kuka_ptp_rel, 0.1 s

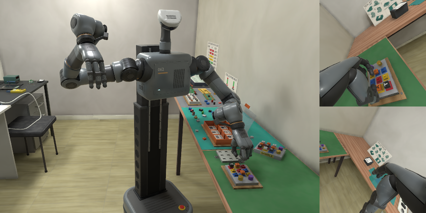R joints -30 76 76 128 98 -99 20, 353 -458 434, 0 0 -100, 100 0 0, 96, tips 17 -13 122, 29 106 123, 6 107 125, -18 107 121. L joints 27 38 -45 110 19 -73 49, 577 100 69, 0 0 -100, -99 17 0, 13, tips 17 -26 108, 26 -67 109, 6 -44 75, -13 -40 67. Torso joints 682. Base. Camera 1214 -661 644, -83 45 -34, 47 88 2

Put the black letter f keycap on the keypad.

L: PTP_REL {A1 -1.07, A2 0.48, A3 -0.06, A4 2.45, A5 -1.06, A6 -0.80, A7 0.56}
